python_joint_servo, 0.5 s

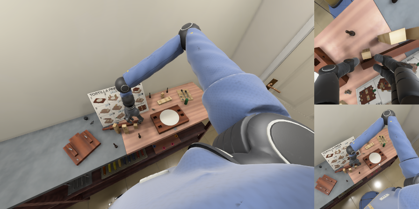R joints 96 30 -119 119 -65 -8 131, 605 -113 976, -1 0 -100, 71 70 -1, 39, tips 0 -32 176, 15 30 178, -15 30 178. Torso joints 888. Base. Head -30 49. Camera 126 -44 1701, 57 -33 -76, -50 -87 0
arm.servo_j([1.669, 0.529, -2.080, 2.071, -1.132, -0.136, 2.279])
arm.gripper.move(0.039)
arm.move_thumb(0.000, -0.032, 0.176)
arm.move_index(0.015, 0.030, 0.178)
arm.move_middle(-0.015, 0.030, 0.178)
torso.move(0.888)
base.move(0.000, 0.000, 0.000)
head.move(-0.520, 0.850)

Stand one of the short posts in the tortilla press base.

arm.servo_j([1.645, 0.522, -2.098, 2.055, -1.108, -0.164, 2.271])
torso.move(0.884)
base.move(0.000, 0.000, 0.001)
